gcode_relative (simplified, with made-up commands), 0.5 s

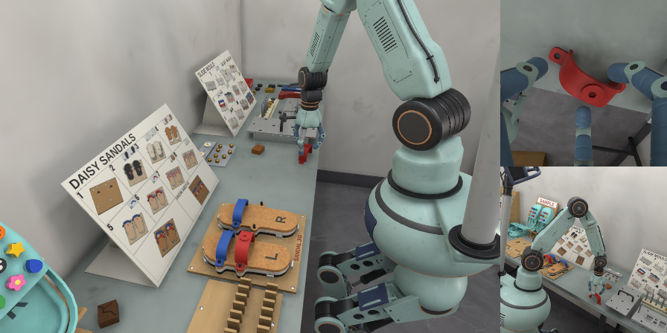R 249 -277 43, 0 -1 -100, -21 -98 1, 62, tips 0 -47 146, 30 18 147, -30 17 146. Base. Camera 201 724 587, 21 -81 -54, -97 -24 -1

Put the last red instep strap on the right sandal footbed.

G91 G1 X0.0 Y0.0 Z0.0 A0.0 B0.0 C0.0 S51.1
M100 (index) -3.5 -2.2 1.0
M100 (middle) 3.2 -1.7 0.9
